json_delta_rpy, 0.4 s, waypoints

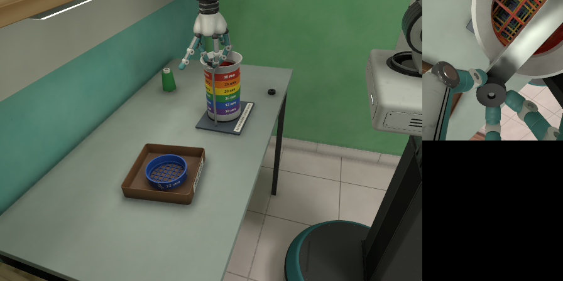R 632 -11 277, -1 0 -100, -95 32 1, 28, tips 0 -23 147, 113 -36 129, 13 17 146, -12 18 147, -109 -35 133. Camera 317 868 671, 29 -74 -61, -95 -32 -6

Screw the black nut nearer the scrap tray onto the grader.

{"arm": {"position": {"x": 0.0, "y": -0.1, "z": -1.0}, "rotation": {"roll": -0.1, "pitch": 0.0, "yaw": -47.5}, "grip": 0.07, "thumb": {"thumb_x": 0.0, "thumb_y": 12.0, "thumb_z": -6.0}, "index": {"index_x": -10.1, "index_y": 2.7, "index_z": 8.5}, "middle": {"middle_x": -4.0, "middle_y": -5.0, "middle_z": -4.0}, "ring": {"ring_x": 4.0, "ring_y": -8.0, "ring_z": -5.0}, "little": {"little_x": 7.1, "little_y": 1.9, "little_z": 6.0}}}
